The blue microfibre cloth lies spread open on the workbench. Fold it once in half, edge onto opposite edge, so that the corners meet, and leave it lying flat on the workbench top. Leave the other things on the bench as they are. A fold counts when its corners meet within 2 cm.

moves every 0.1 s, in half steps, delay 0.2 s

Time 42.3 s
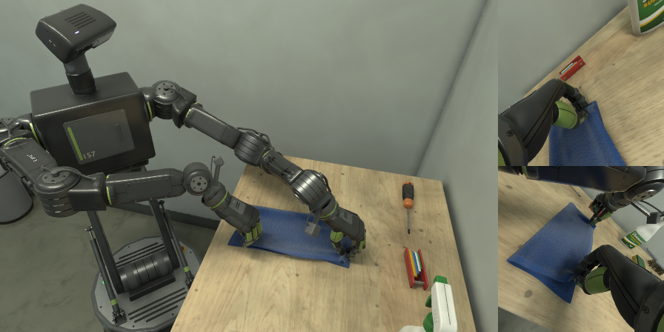C539 R498677396503600499597497477000t517542623i522558626m504555625r488551622l472553609e397625385 L560680384503600499403503523006t516462623i523441624m506441624r490458560l478460554e502651459

R481498506t500508497i499492497m501498499r500503500l500502500 L481494506t500507500i500494500m500494500r500500502l501500502
R480498504t499497500i499499499m500503500r500507500l500507500 L483488505m500496500r500500502
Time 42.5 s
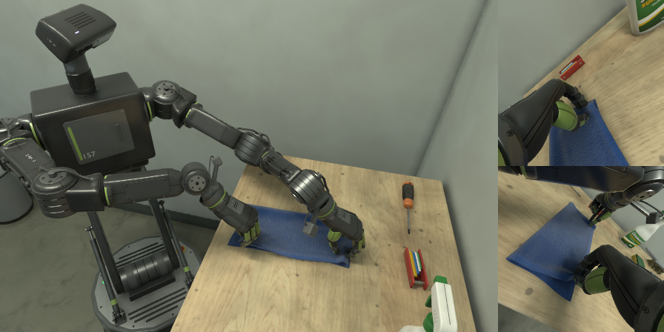C539 R497677397503600499597497477000t517542623i522558626m504555625r488551622l472553609e396625384 L558680384503600499403503523022t515471625i524435625m506435625r490459562l478461556e502652460

R487498504t498487502i499507500m500509501r500511500l500511500 L488474503t500504500i500496500m500496500l500500502
R494496502t499489502i500505500m500507501r500510500 L492458500t500505500i500495500m500496500r500500502l500500502
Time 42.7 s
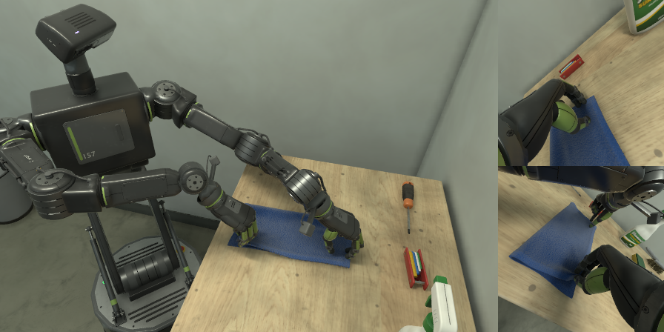C539 R495677397503600499597497477000t516542623i521558626m504556625r488552622l472554609e395625383 L557680385503600499403503523028t515475624i524432626m506431625r490459563l479461557e502653461

R496484501t499485501i500511500m500510500r500512500l500511500 L496444499m500496500e507468488
R496468501t500494500i500505500m500504500r500506500l500506500 L496434501t500505500i500496500m500495500
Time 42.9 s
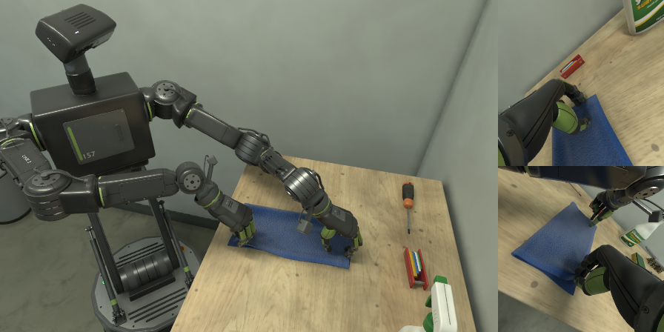C539 R494677397503600499597497477011t515535624i521561625m504561625r488559622l472562609e394625382 L556677385503600499403503523033t515477624i524429626m506429625r490459564l478461558e503651460

R496444501t500493500i500507500m500507500r500508500l500508500 L497426503t500504500i500496500m500496500
R496422501m500504500 L496424501t500505500i500495500m500495500
